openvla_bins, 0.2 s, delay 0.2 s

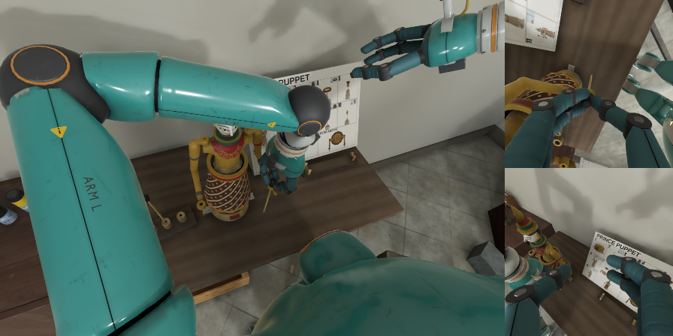R 204 -189 432, -70 -4 71, 53 -70 48, 48, tips 0 -33 146, 12 32 147, -12 32 146. L 52 30 559, -11 49 87, 55 75 -35, 3, tips 0 11 145, 12 -7 146, -12 -11 145. Base. Camera 709, 3 -57 -82

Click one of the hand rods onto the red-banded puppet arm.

128 128 128 128 128 128 98 128 128 128 128 128 128 128 128 128 130 132 133 131 125 131 0 128 128 128 128 128 128 128 126 129 128 128 128
